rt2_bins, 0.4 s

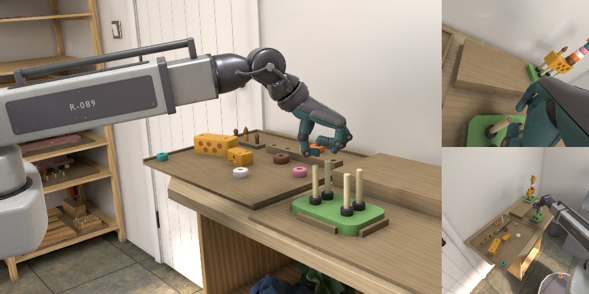R 684 -174 125, 4 0 -100, 93 -36 4, 6, tips 17 29 104, 18 66 105, 7 35 82, -8 30 74, -18 31 66. Base. Camera 102 -1016 447, 37 89 -27, 91 -40 -6

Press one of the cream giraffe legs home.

0 127 128 141 131 93 197 240 128 128 128 128 128 128 128 128 130 128 128 129 128 128 129 128 128 128
